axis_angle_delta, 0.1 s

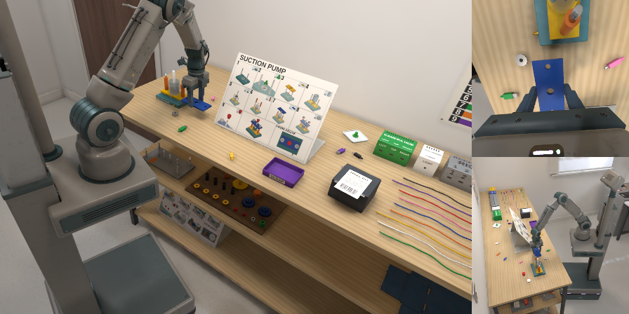R 507 228 66, -1 0 -100, 95 31 -1, 53. Base. Camera -116 -840 751, 49 61 -62, 81 -58 7

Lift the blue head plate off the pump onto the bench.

position: -0.1 0.0 -4.1; rotation: -0.13 -0.99 0.03 0.3; gripper: 4.3
base: 0.0 0.0 0.0
